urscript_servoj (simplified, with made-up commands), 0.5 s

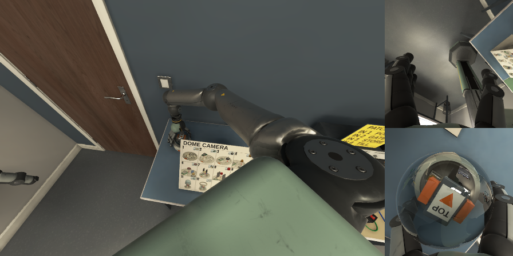R joints 76 18 -109 46 -74 15 34, 574 -222 34, -24 4 -97, 7 100 2, 112, tips 0 -67 146, 23 78 145, 0 63 146, -23 79 145. L joints 162 53 -133 128 -84 42 -118, 381 302 466, 0 0 -100, 0 -100 0, 126, tips 0 76 145, 23 -74 147, 0 -74 147, -23 -74 147. Torso joints 859. Base. Camera 120 -36 757, 53 -33 -78, -52 -86 0
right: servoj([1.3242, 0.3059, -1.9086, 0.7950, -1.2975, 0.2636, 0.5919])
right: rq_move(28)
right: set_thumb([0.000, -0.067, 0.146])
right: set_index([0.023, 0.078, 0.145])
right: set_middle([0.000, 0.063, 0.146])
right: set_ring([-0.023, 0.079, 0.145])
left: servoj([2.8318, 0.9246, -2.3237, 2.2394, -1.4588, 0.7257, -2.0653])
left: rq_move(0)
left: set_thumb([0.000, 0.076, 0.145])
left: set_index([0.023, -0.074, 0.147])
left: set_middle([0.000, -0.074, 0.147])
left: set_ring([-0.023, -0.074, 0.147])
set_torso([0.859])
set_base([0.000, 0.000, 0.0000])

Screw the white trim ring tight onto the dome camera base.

right: servoj([1.1766, 0.5869, -1.5765, 1.0767, -1.2342, 0.0530, 1.4223])
right: rq_move(58)
right: set_thumb([0.000, -0.045, 0.149])
right: set_middle([0.000, 0.021, 0.146])
left: servoj([2.8308, 0.9241, -2.3244, 2.2383, -1.4585, 0.7250, -2.0661])
set_base([0.000, 0.000, -0.0001])
